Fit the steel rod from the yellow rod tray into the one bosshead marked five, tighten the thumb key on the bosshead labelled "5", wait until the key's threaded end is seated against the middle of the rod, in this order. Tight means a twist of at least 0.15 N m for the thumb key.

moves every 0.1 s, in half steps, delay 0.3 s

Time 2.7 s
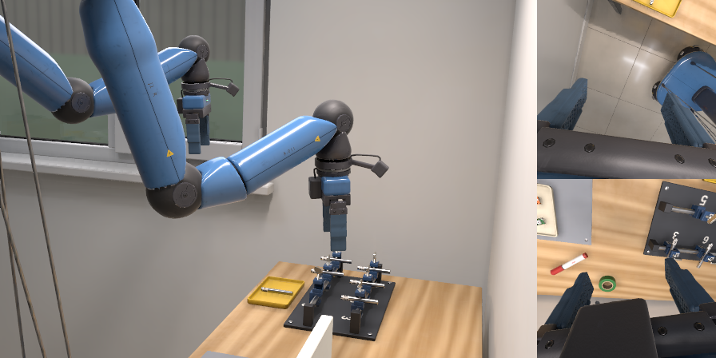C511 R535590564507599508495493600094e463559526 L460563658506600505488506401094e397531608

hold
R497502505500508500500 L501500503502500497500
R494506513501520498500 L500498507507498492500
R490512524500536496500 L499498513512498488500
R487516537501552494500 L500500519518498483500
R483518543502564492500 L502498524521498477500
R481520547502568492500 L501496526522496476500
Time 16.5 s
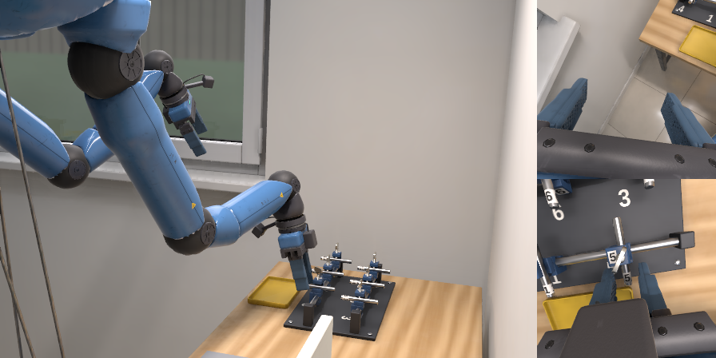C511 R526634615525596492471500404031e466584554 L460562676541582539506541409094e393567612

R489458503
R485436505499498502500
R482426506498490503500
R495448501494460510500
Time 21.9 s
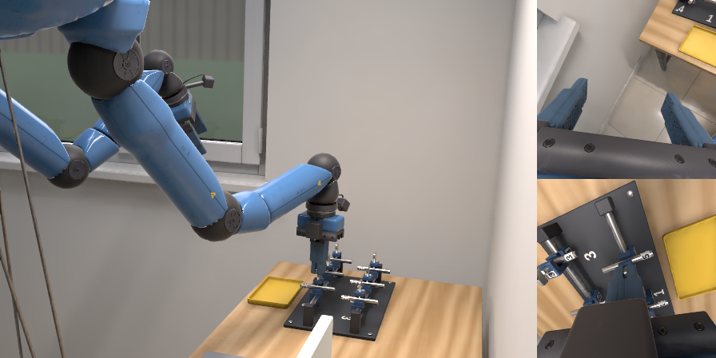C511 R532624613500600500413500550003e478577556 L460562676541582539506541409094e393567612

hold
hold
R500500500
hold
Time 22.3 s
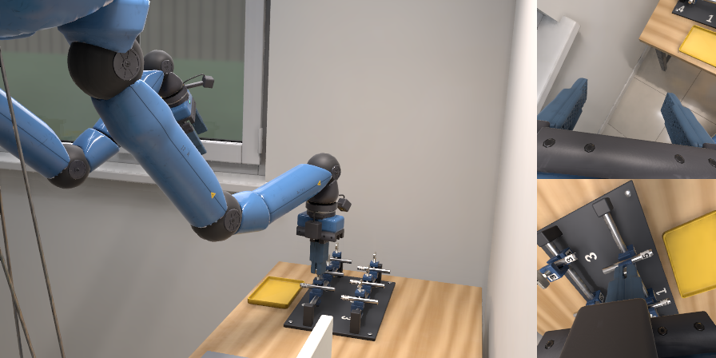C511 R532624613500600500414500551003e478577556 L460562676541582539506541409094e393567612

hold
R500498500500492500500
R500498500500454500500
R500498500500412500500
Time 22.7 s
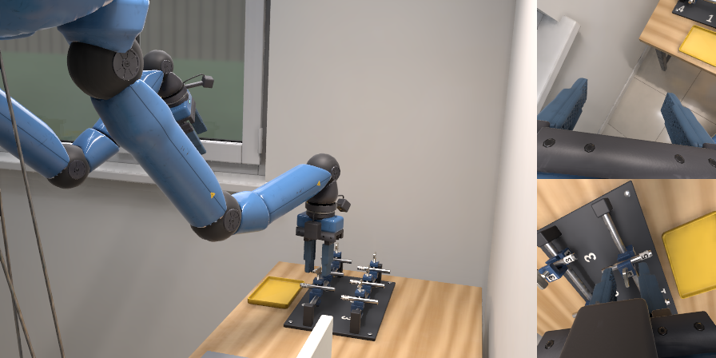C511 R532624613500600500414500551031e478577556 L460562676542582539506541409094e393567612

R500500500500396500500
R500500500500392500500
R498500499500392500500
R498498499500392500500
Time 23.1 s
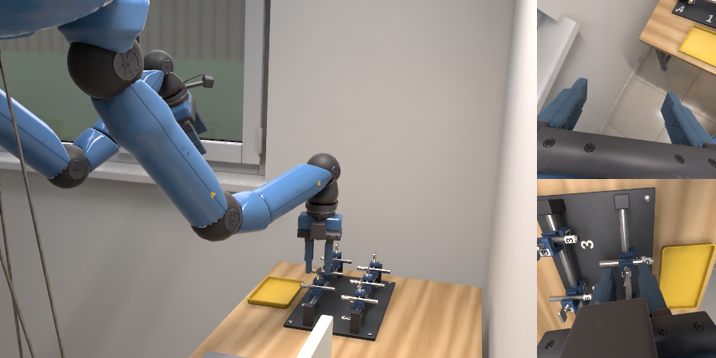C511 R532624613500600500400500508031e478577556 L460562676542582539506541409094e393567612

R500498500500392500500
R500500500500392500500
R500500500500392500500
R500498500499392502500
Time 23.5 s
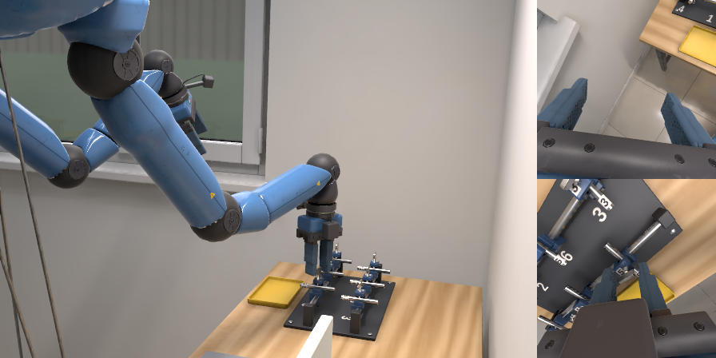C511 R532624613500600500428500431031e478578556 L460562676542582539506541409094e393567612

R500498500499394502500
R501500498500394500500
R499500497500392500500
R498500499500392500500
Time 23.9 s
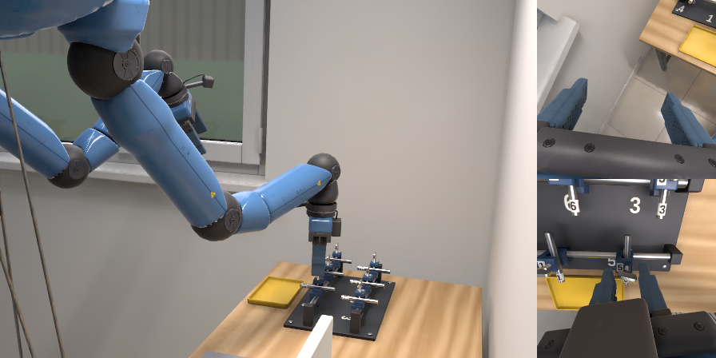C511 R532624613500600500502500400031e478577556 L460562676542582539506541409094e393567612

R500500500500392500500
R500498500500392500500
R500498500500392500500
R498500499500392500500
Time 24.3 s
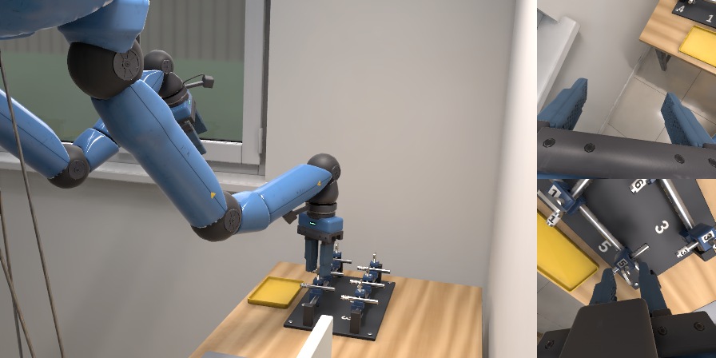C511 R532624613500600500576500435031e478577556 L460562676542582539506541409094e393567612

R498500499500392500500
R500498500500392500500
R500498500500394500500
R500500500500394500500
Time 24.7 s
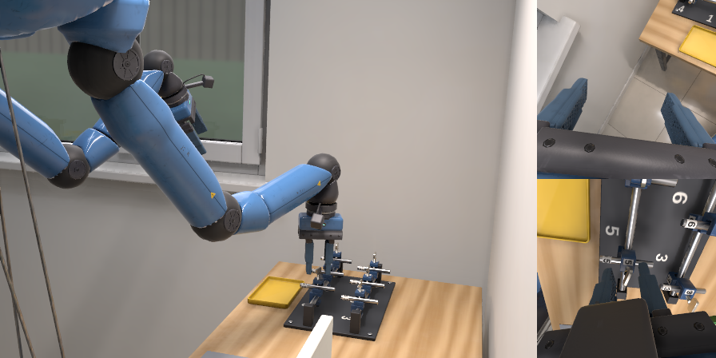C511 R532624613500600500599500512031e478577556 L460562676541582539506541409094e393567612

R500500500500392500500
R500498500500392500500
R498500499500392500500
R498500499500392500500
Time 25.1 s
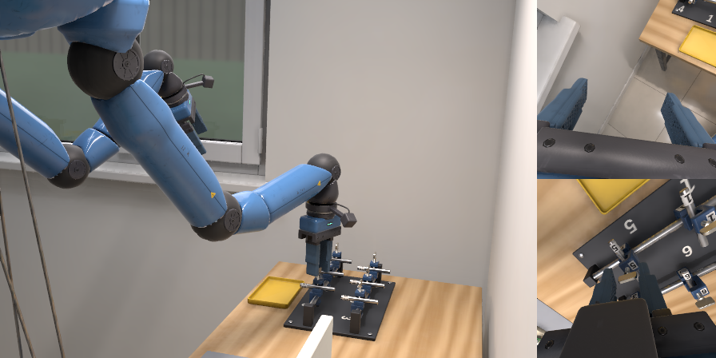C511 R532624613500600500558500582031e478577556 L460562676542582539506541409094e393567612

R500500500500392500500
R500498500500400500500
R500498500500440500500
R500500500500480500500
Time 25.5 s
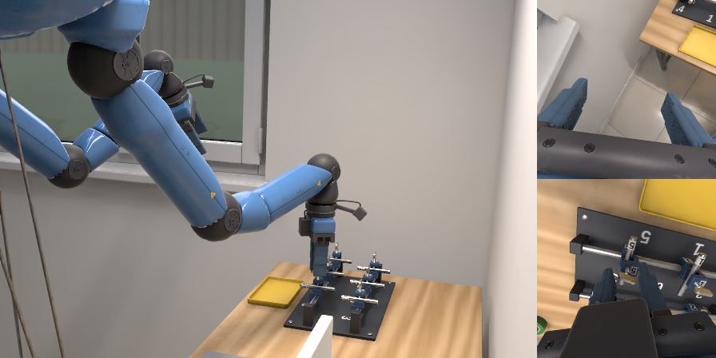C511 R532624613500600500478500598031e478577556 L460562676542582539506541409094e393567612

hold
hold
R498498499500502500469
hold
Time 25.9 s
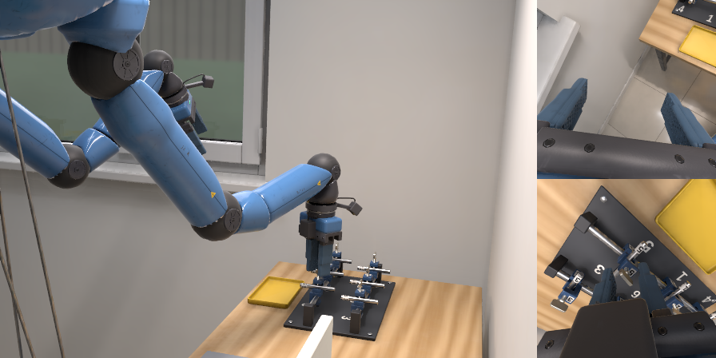C511 R532624613500600500443500582031e478577556 L460562676542582539506541409094e393567612

R500500500
hold
hold
hold
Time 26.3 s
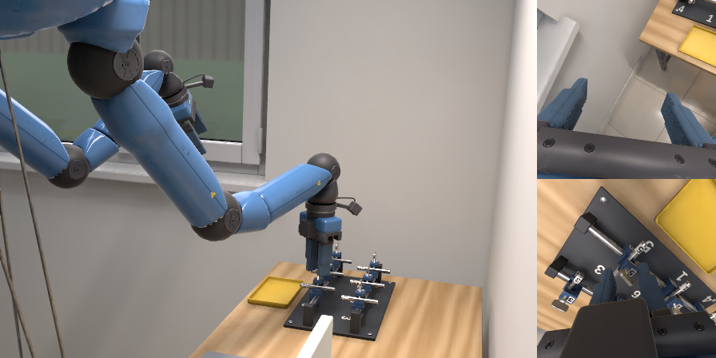C511 R532624613500600500444500583030e478577556 L460562676542582539506541409094e393567612

hold
L500500500
hold
hold
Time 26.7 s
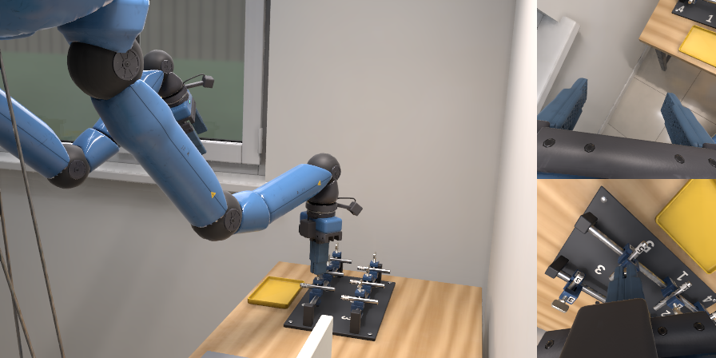C511 R532624613500600500444500583003e478577556 L460562676542582539506541409094e393567612

R500500500501546498506
R500500500501592498500
R500500500500606500500
R500500500500606500500
R500500500500608500500
R500500500500608500500
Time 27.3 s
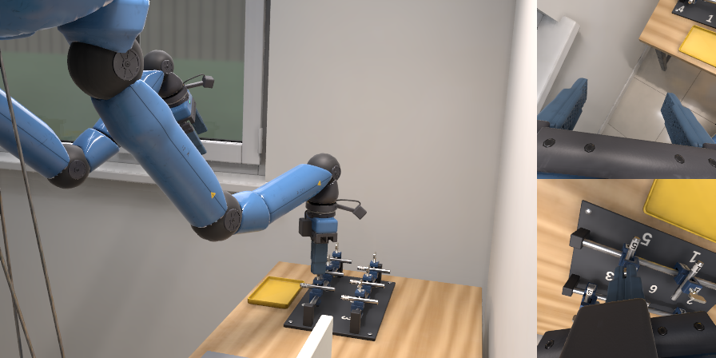C511 R532624613500600500486500599003e478577556 L460562676541582539506541409094e393567612

R498500499498608499500
R498500499498608499500
R498500499500608500500
R498500499500608500500
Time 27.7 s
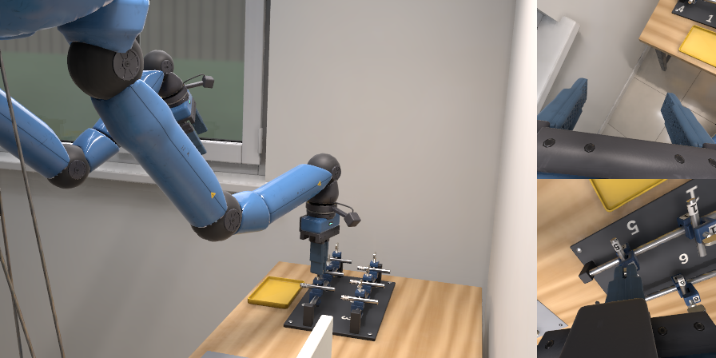C511 R532624613500600500564500577003e478577556 L460562676541582539506541409094e393567612

R498500499499608502500
R498500499499608502500
R498500499500606500500
R497500498500606500500
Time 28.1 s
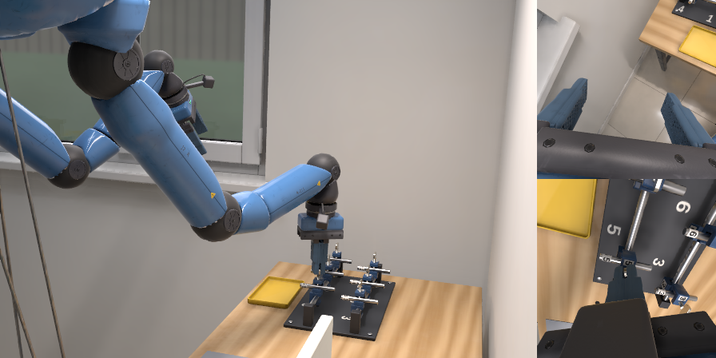C511 R532624613500600500600500504003e478577556 L460562676541582539506541409094e393567612

R497500498500608500500
R497500498502608501500
R497500498502608501500 L498498499
R497500498500608500500
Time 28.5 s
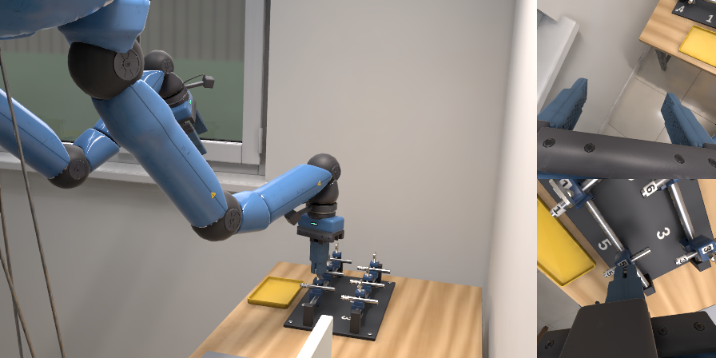C511 R532624613500600500571499429003e478577556 L460562676541582539506541409094e393567612

R496500500500608500500
R496500500500608500500
R496500500500608500500
R496500500500608500500
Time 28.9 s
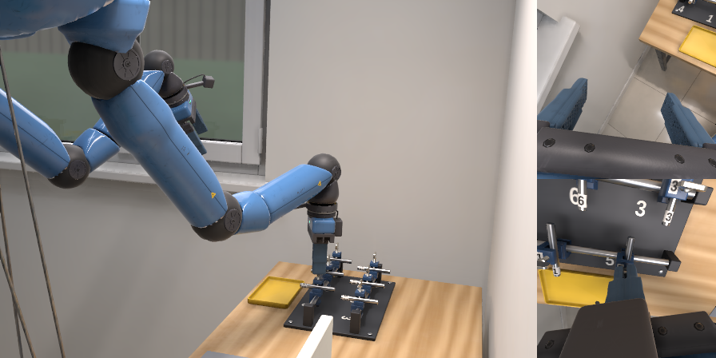C511 R532624613500600500495500400003e478577556 L460562676541582539506541409094e393567612

R497500501500608500500
R497500501500608500500
R497500501500606500500
R497500501500608500500
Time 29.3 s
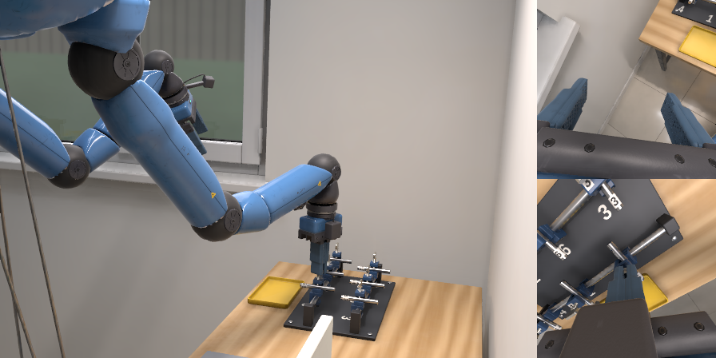C511 R532624613500600500422500437003e478577556 L460562676541582539506541409094e393567612

R497500501500608500500
R497500501500600500500
R497500501500560500500
R499500502500520500500
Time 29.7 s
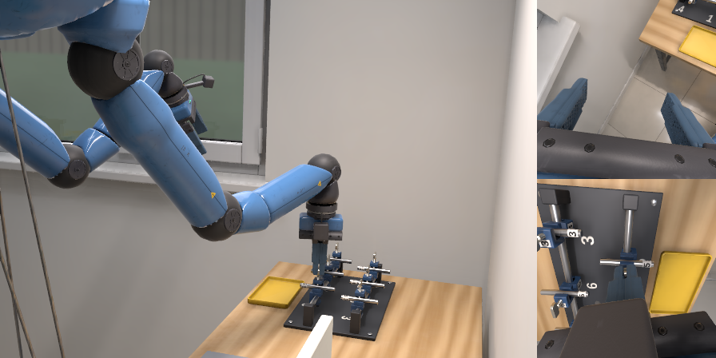C511 R532624613500600500401500516003e478577556 L460562676541582539506541409094e393567612

hold
hold
R499500502500500500528
hold
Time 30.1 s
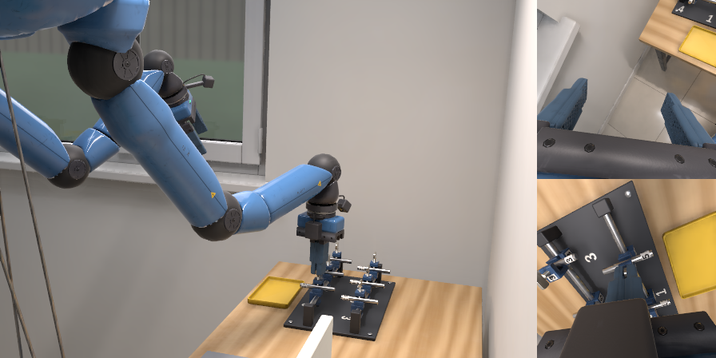C511 R532624613500600500414500551003e478577556 L460562676542582539506541409094e393567612

hold
hold
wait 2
R499498497501492498500
R499498497500452500500
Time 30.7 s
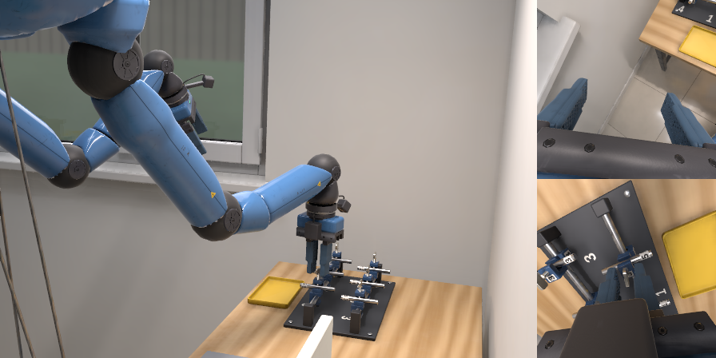C511 R532625613500600500414500551028e478577556 L460562676541582539506541409094e393567612

R500500500500412500500
R502498501500396500500
R500500500500394500500
R500500500500392500500
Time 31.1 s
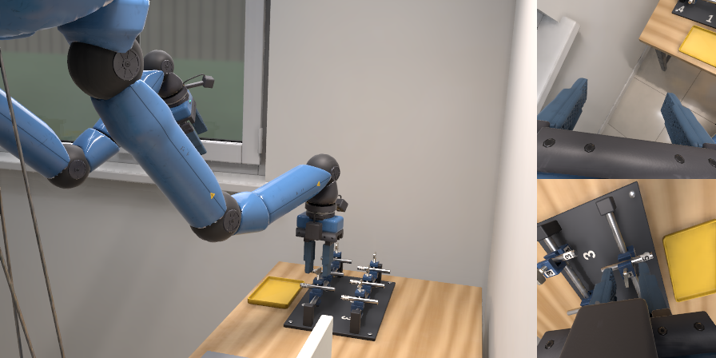C511 R532624613500600500407500536031e478577556 L460562676542582539506541409094e393567612

R498500499500392500500
R498498499500392500500
R500498500500392500500
R500498500500392500500
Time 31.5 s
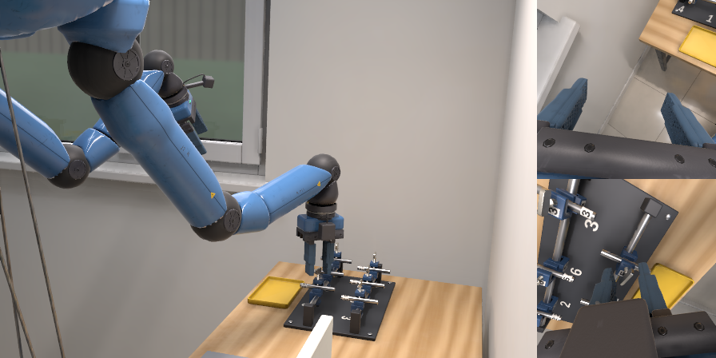C511 R532624613500600500410500457031e478577556 L460562676542582539506541409094e393567612

R500500500500392500500
R500500500499394502500
R500500500499394502500
R500498500500392500500
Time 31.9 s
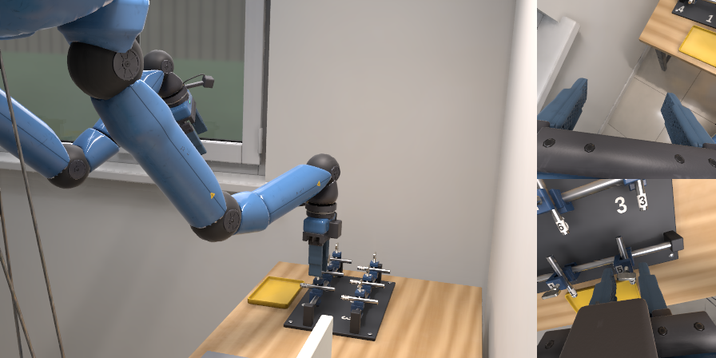C511 R532624613500600500472500404031e478578556 L460562676542582539506541409094e393567612

R498500499500392500500
R498500499500392500500
R498500499500392500500
R500498500500392500500
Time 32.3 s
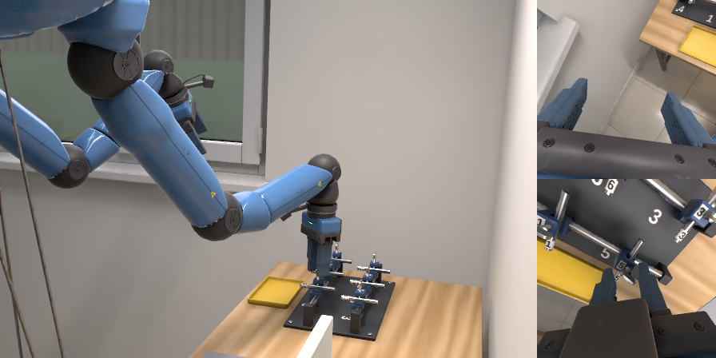C511 R532624613500600500552500414031e478577556 L460562676541582539506541409094e393567612

R500498500500392500500
R500498500500392500500
R501500498500392500500
R501500498500392500500
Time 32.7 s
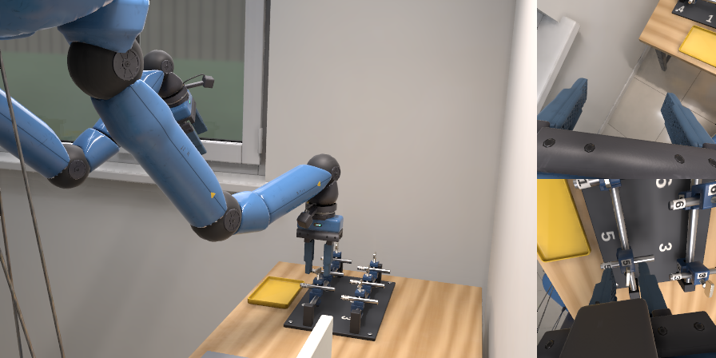C511 R532624613500600500598500481031e478577556 L460562676542582539506541409094e393567612

R498500499500394500500
R498498499500394500500
R500498500500392500500
R500500500500392500500
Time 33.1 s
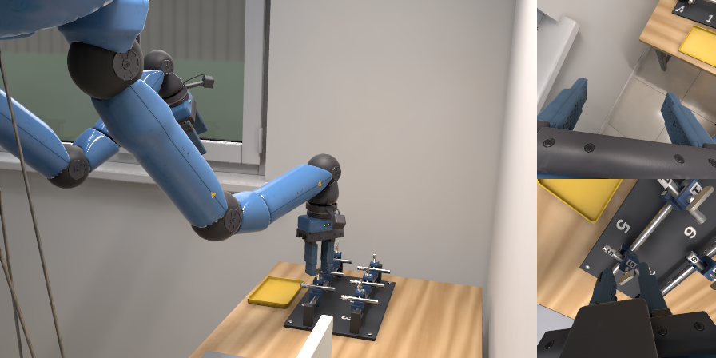C511 R532624613500600500580500560031e478577556 L460562676542582539506541409094e393567612

R500500500500392500500
R500500500500392500500
R500498500500400500500
R498498499500440500500
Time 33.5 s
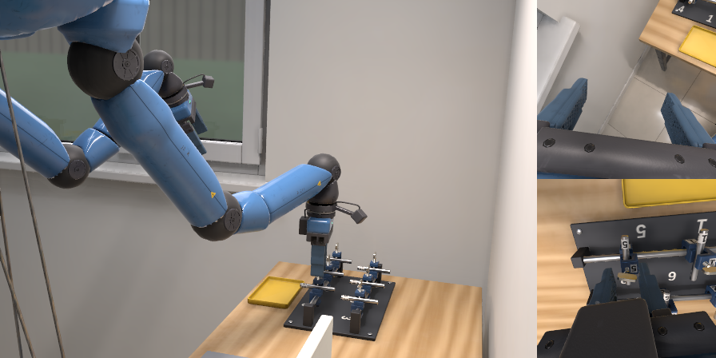C511 R532624613500600500509500600031e478577556 L460562676542582539506541409094e393567612

R498500499502480501500
R500500500
hold
hold
